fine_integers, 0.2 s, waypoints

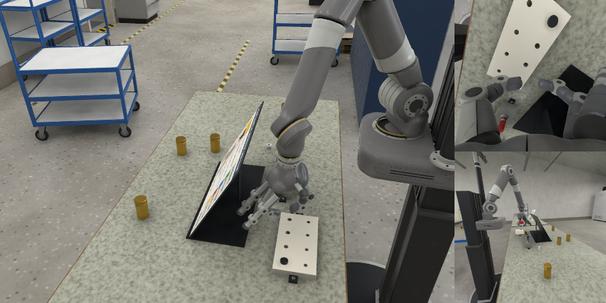R 345 300 98, 0 0 -100, 84 55 0, 28, tips 0 -27 158, 30 125 156, 0 24 160, -30 124 157. Base. Camera 232 1167 854, 26 -80 -54, -95 -30 -2
34452,30027,9800,-14905,-27646,65,2779,0,-2673,15773,3034,12524,15645,0,2435,16010,-3034,12406,15744,0,0,0

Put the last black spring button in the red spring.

33814,33803,8493,-16999,-26432,-68,2779,0,-2717,15777,3034,12564,15619,0,2414,16002,-3034,12394,15758,0,-2,0
